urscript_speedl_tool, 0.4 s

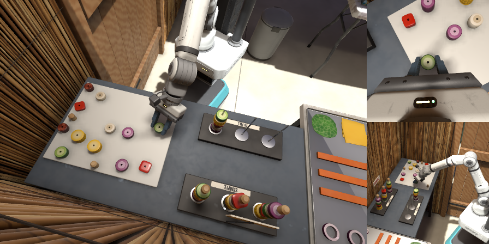R -48 622 287, -32 85 -42, -79 0 61, 38. Camera 665, 6 89 45, 100 -6 0

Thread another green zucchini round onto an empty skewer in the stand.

speedl(in_tool([0.032, -0.095, -0.176, 0.08, 0.01, -0.17]), a=5)
rq_move(173)
